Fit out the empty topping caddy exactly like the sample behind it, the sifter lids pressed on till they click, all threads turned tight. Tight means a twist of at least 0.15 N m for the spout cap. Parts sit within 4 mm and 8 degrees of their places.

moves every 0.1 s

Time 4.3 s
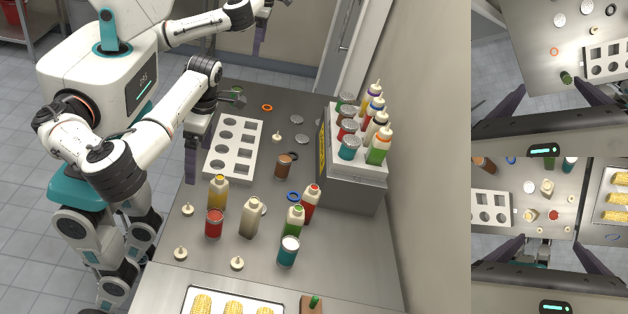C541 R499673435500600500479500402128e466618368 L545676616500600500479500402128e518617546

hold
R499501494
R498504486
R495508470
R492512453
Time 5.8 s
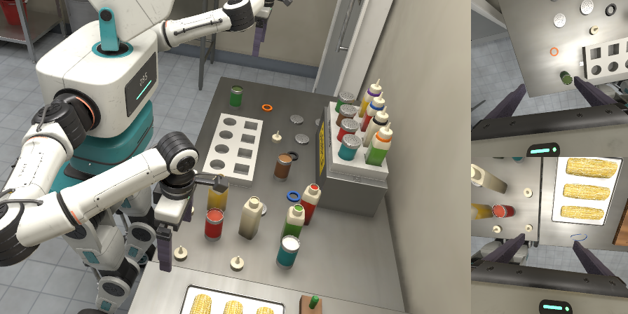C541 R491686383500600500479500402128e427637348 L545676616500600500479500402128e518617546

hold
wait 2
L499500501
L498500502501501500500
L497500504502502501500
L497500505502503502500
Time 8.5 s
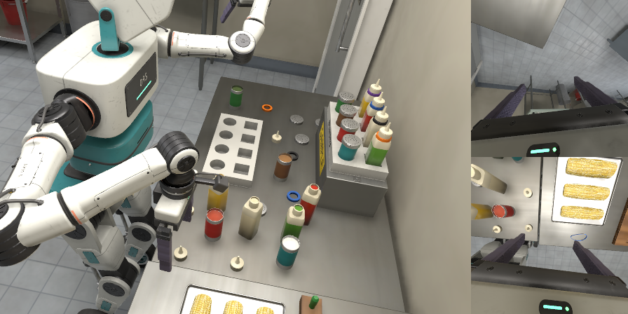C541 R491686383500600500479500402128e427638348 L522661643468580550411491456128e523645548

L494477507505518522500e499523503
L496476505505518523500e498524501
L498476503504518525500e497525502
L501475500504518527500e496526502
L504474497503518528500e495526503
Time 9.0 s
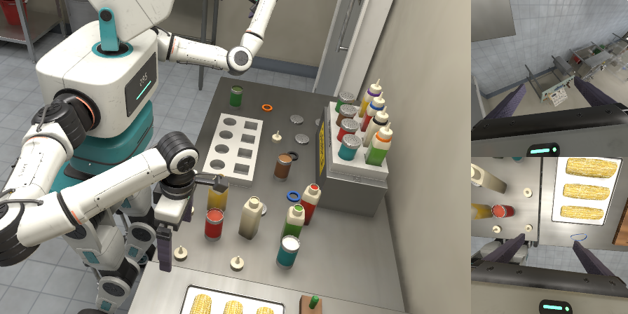C541 R491686383500600500479500402128e427637348 L520646646457556571415448489128e522658549

L506473494503517530500e494526503
L509473492504516533500e492528504
L513472488506515535500e489532507
L516469485511513533500e485536514
L517467484518510524500e480538524
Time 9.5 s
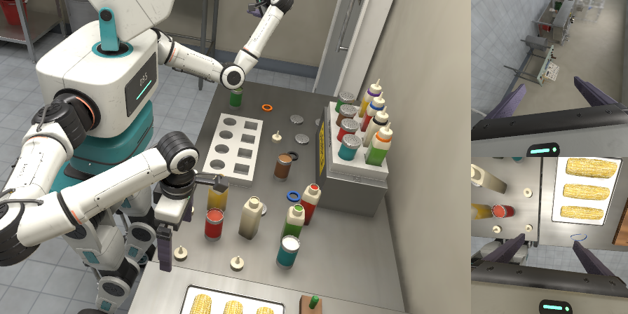C541 R491686383500600500479500402128e427637348 L526630640456520588460408500128e517675553

L517468484525508510500e476535535
L520470482530509504500e471531544
L524471478532506514500e466524550
L529475472533497532500e464514553
L536481465535486546500e463506553
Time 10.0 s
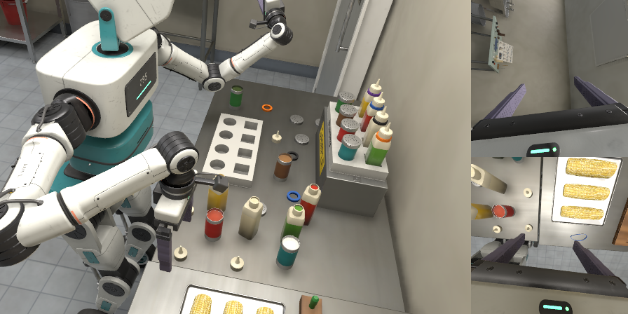C541 R491686383500600500479500402128e427637348 L539614628470458586491412453128e500689576

L545492454541482549500e461500551
L547504444548492537500e460497545
L534509443546510519500e464496535
L515507451538523507500e472496525
L502503460531527503500e477496519
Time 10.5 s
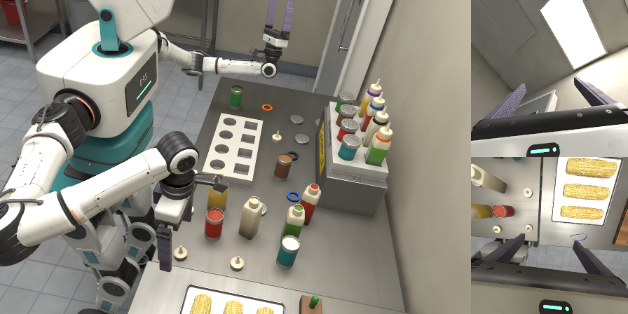C541 R491686383500600500479500402128e427638348 L558615601505403523525479405128e480689597

L497502465527528503500e480495516
L496505466526527505500e482494514
L498511467525526509500e483493513
L502517468524526513500e484492512
L505522468523525517500e486491512
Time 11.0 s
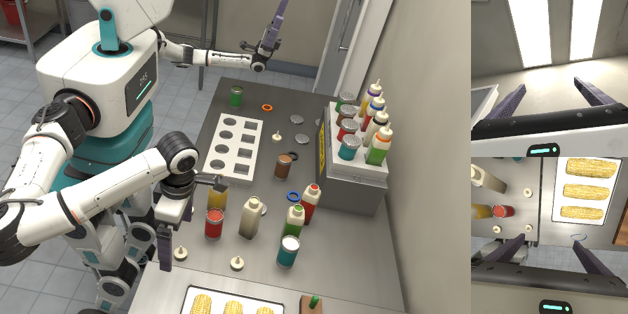C541 R491686383500600500479500402128e427637348 L557620582518407469473526407128e470685604

L507529468523523521500e486490512
L510539463526521525500e488487512
L511549450531516522500e497480512
L507549442533508508500e508477509
L500540446529503494500e515477506
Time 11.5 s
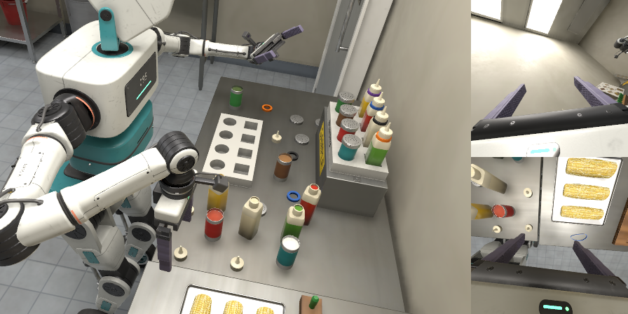C541 R491686383500600500479500402128e427637348 L562642558529445421434548442128e468677610

L494533456525502486500e516478504
L491533466523502483500e513477504
L489534474523502483500e511478504
L488536482522502483500e506478505
L487537490521503483500e503477505
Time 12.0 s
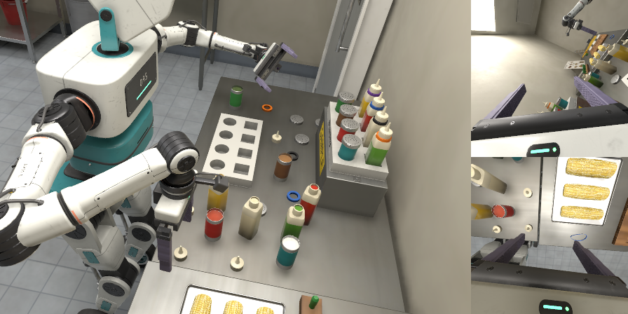C541 R491686383500600500479500402128e427638348 L558662540515479403452584474128e474665612

L486537497520504484500e503479504
L486537504519504484500e501481504
L484537509519505483500e497480505
L481533510518508479500e497482504
L478526506517512474500e501488502
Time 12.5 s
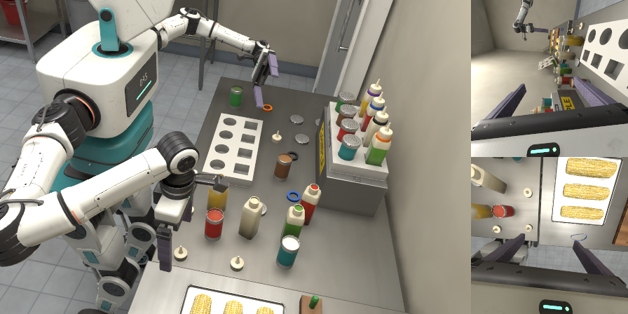C541 R491686383500600500479500402128e427638348 L550680542506509401479597508128e474655615

L478519501515517470500e503492500
L480513498513520468500e505493499
L482510498512521468500e504494499
L484510501511522469500e504495499
L487510505510523470500e507495498
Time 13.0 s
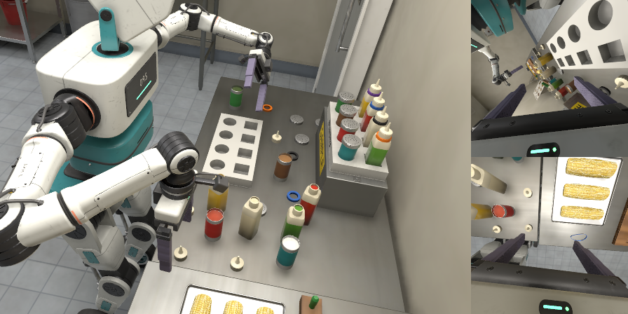C541 R491686383500600500479500402128e427637348 L539689542487538408542586530128e475651615

L490509507509524471500e506494498
L492509509509523473500e505493499
L494508512509523474500e504493499
L496507514509523476500e504495499
L498506515509523478500e504494500
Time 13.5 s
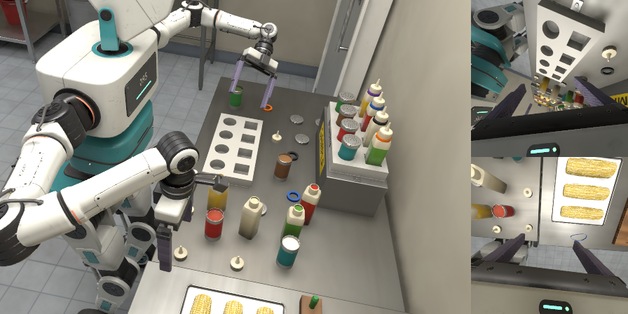C541 R491686383500600500479500402128e427637348 L535694548477566429591542509128e477647614

L500504516509522479500e504494499
L502502518509521481500e502494500
Re500499501 L503502519508521483500e502493499
L505501519508520484500e502493499
L505499519509519485500e501494498
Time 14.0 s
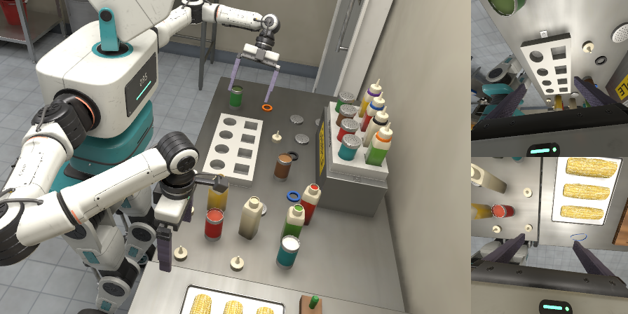C541 R491686383500600500479500402128e427637348 L536695558479585451596509474128e478644614

L505498518509519487500e501493498
L506497518509518488500e501494499
L507496518509517489500e501495499
L506495518508516490500e501495499
L506494517508514492500e499495500
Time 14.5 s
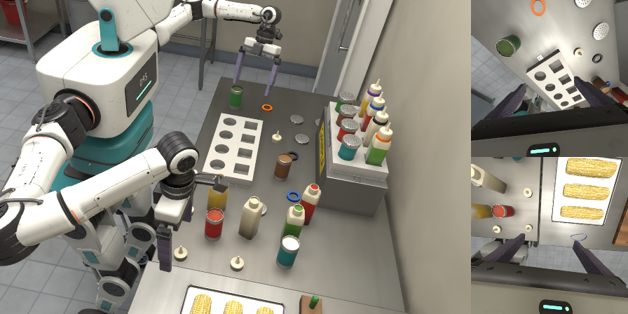C541 R491686383500600500479500402128e427637348 L539693568486595472582495443128e478640613

L506494516508513493500e499495500
L506495515507513493500e499496500
L506494514507511494500e499496500
L504494514507510495500e499496500
L504493512506509496500e499496500
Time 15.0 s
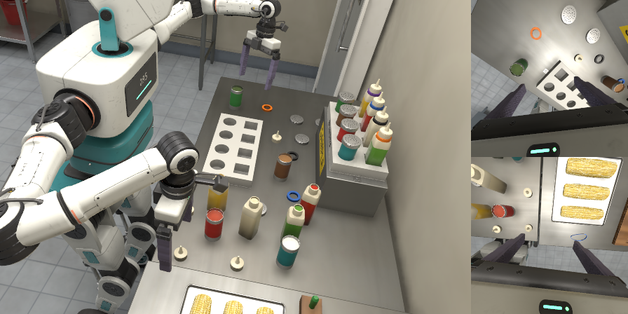C541 R491686383500600500479500402128e427637348 L542690576494599488566495425128e478638613

L504494511505508496500
L504495510505507496500
L503495508504506497500
L503495507504505498500
L502496506503504499500
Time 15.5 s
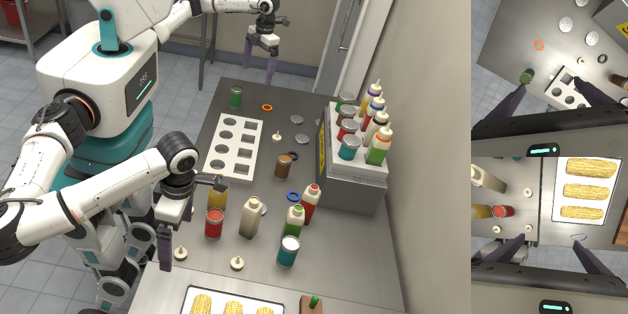C541 R491686383500600500479500402128e427637348 L543687582499600497556498417128e478637614

L502497504502503499500
L501498503502502499500
hold
hold
L498501492500500500460
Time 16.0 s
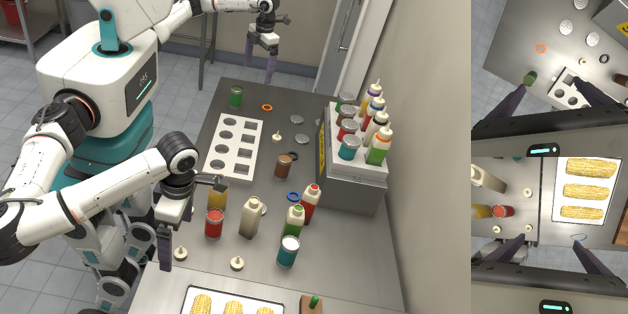C541 R491686383500600500479500402128e427637348 L544686583500600500553500415128e478637613

L496502481500500500460e503496498
L492503464499498501460e508492495
L489503449499496501500e514489491
L487504441499496502461
L486505438498495502500
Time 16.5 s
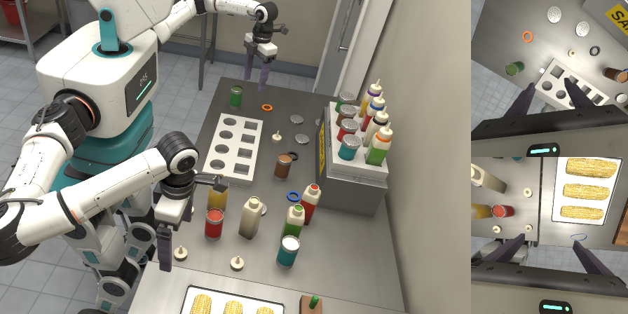C541 R491686383500600500479500402128e427637348 L540688561498600500557501418068e484633610

L486505438497494503500
L485505437497494503500
L485505436497494503500e528486473
L486505436497493503500e528485469
L486504437496493502500e527488466
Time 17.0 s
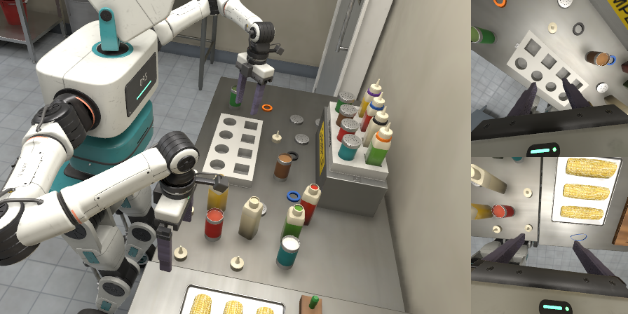C541 R491686383500600500479500402128e427637348 L532691527494600496566501425068e500625595

L486504437496493503500e526491464
L486504436496493503500e525491460
L486505435496492503500
L486505436496492502500
L487504436496493502500
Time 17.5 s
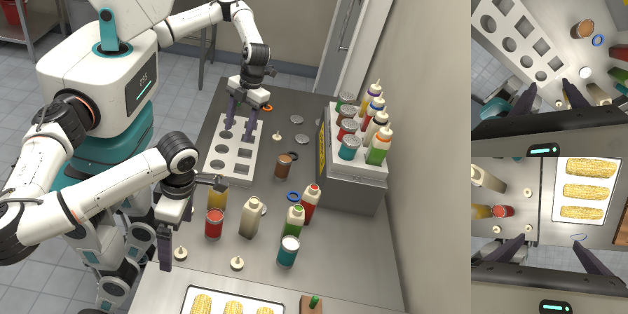C541 R491686383500600500479500402128e427637348 L525693492490599490576501435068e514621572

L487504436496493502500e514497451
L486504435496493502500e510496450
L487504435496493502500
L487504435496493502500
L487506436496494501500
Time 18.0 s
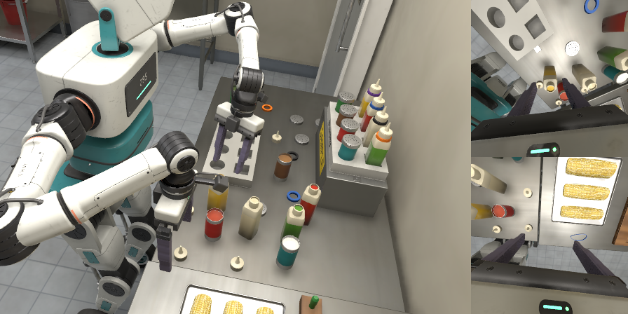C541 R491686383500600500479500402128e427637348 L518696458488598483584501445068e520621543

L487508437496495501500
L488516441496495501500
L490524449497496500500
L494526468498497500500e495514473
L498522485e498510488
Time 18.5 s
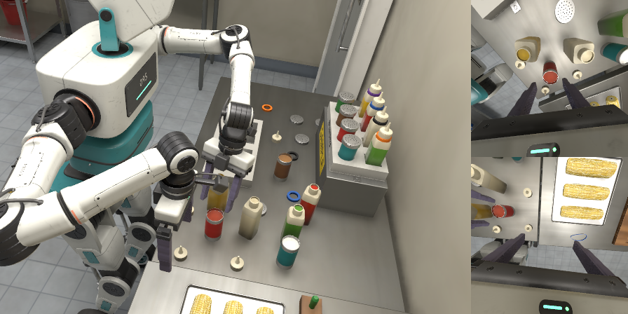C541 R491686383500600500479500402128e427637348 L512706430487597479588501452068e518628518

L501514496
L501507499
L501503499
hold
hold
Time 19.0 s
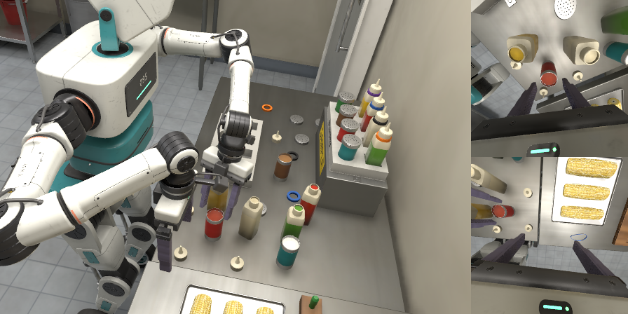C541 R491686383500600500479500402128e427637348 L512710429488597478588500452068e518630517

hold
L500514500499500500500
L500527500499499500500
L499528500
L500521499500500500460
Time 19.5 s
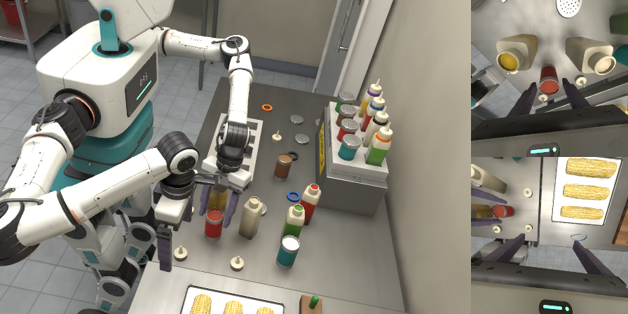C541 R491686383500600500479500402128e427637348 L512720429488597477588500453068e518634517

L500513500500500500460
L500506500499500500460
hold
L500500500500500500460
L500500500501500500460
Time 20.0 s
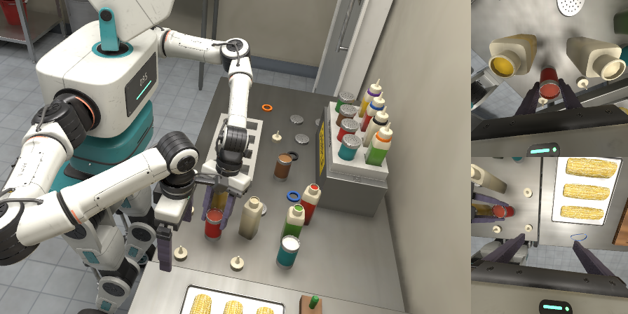C541 R491686383500600500479500402128e427637348 L512722429488596476588500453049e518637517

L500500500500500500490
L500500500500500500490
L500500500500500500490
hold
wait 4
L500492500
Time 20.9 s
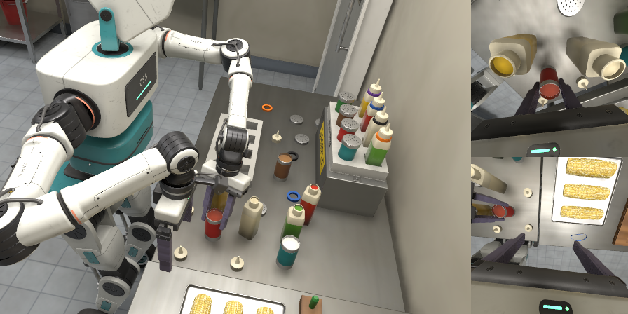C541 R491686383500600500479500402128e427637348 L512722429488596477588500453049e518637517

L500481501
L501463501
L500448503
L500440508
L501440514501501500500e496468516
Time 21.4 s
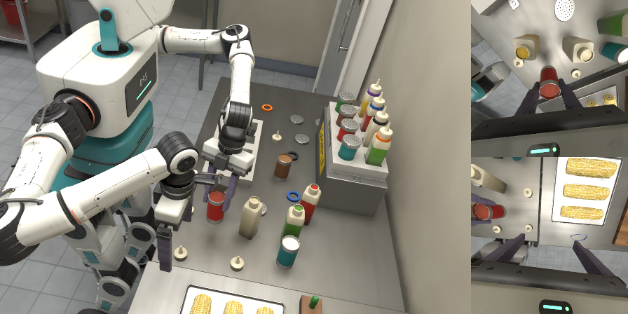C541 R491686383500600500479500402128e427637348 L512701431488596476588499453049e518626521

L501446523e497471523
L501454532500501501500e500477533
L502468543500501501500e502484543
L503482552e502491550
L504495558500501500500e501499556
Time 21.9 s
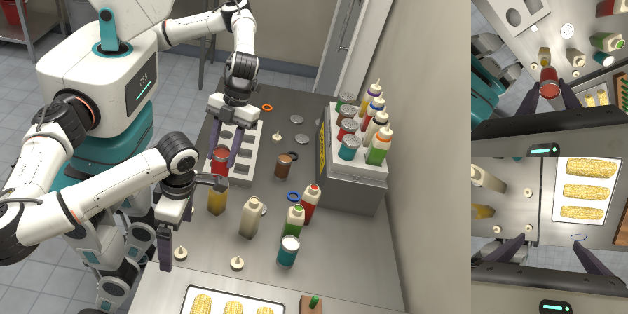C541 R491686383500600500479500402128e427637348 L513680450488596477587499452049e517614541

L504504561501502501500e499506559
L504511563501502501500e495510559
L504517562e491513558
L503522560e487517556
L503526559501501501500e484522552
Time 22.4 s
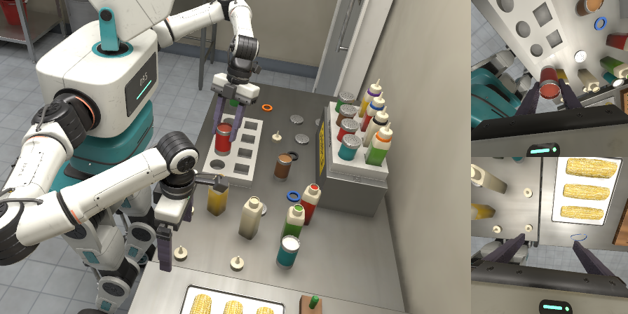C541 R491686383500600500479500402128e427637348 L514686484487596476586499450049e513620574

L504529557e480523550
L503531556501501500500e475522548
L502532553501501500500e473522542
L502531546
L502527531
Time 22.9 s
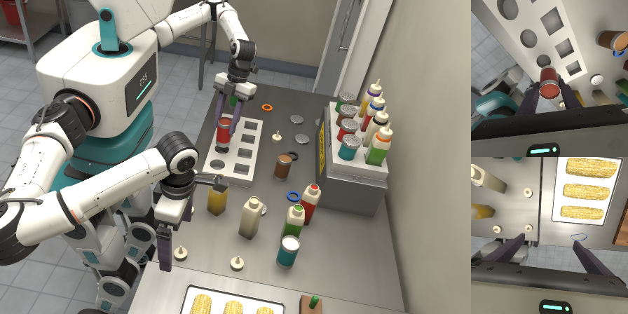C541 R491686384500600500479500402128e427637348 L515701511487596477586500448049e499633599

L501522516
L500513506
L500506501
hold
hold
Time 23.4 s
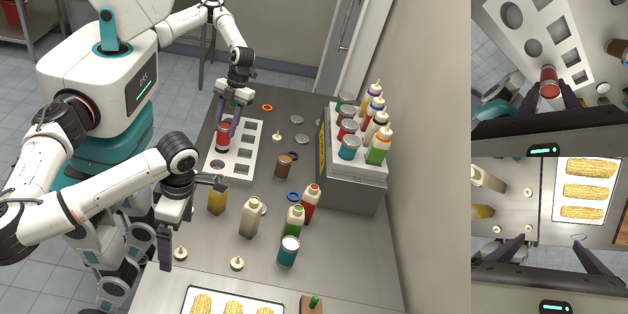C541 R491686383500600500479500402128e427637348 L516709517486597478586500448049e496636601

hold
L500500500
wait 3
L500502499
L499506499
L499510499
L499513500
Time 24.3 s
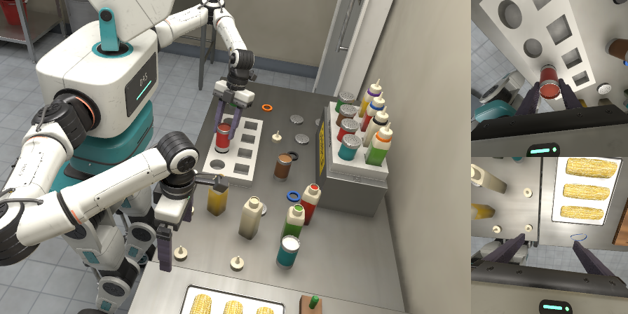C541 R491686383500600500479500402128e427637348 L515712517486597478586500448049e497637601

L500516500
L500519500
L500517500
L500512500
L500505500
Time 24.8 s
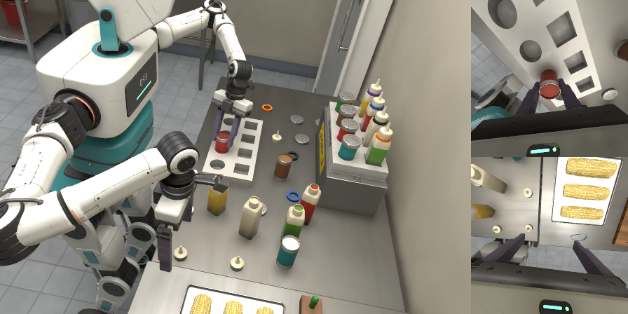C541 R491686383500600500479500402128e427637348 L515721517486596478586500448049e498640600

L500501500
hold
hold
L500501500500500500513
hold
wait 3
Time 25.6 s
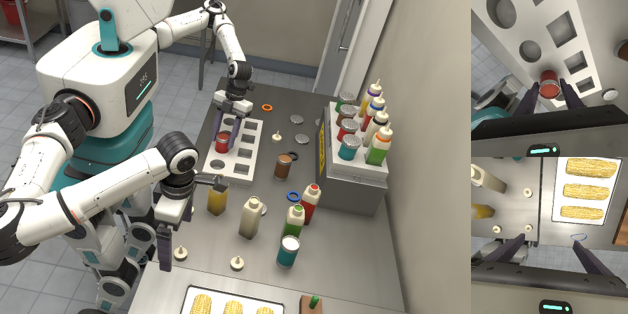C541 R491686383500600500479500402128e427637348 L515721517486596477586500448062e498640600

hold
hold
hold
L500492500
L500482500e498491501
L503473499e498488501
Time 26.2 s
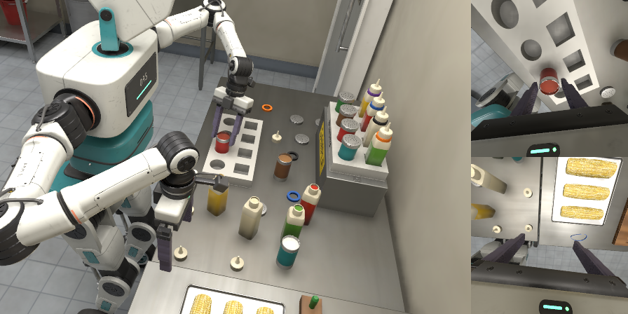C541 R491686383500600500479500402128e427637348 L516716517487596477586500448062e497639601

L510469496500500499506e502487496
L527474489503500498500
L544484483505500497500
L554492479507501496500
L557497478508500495500
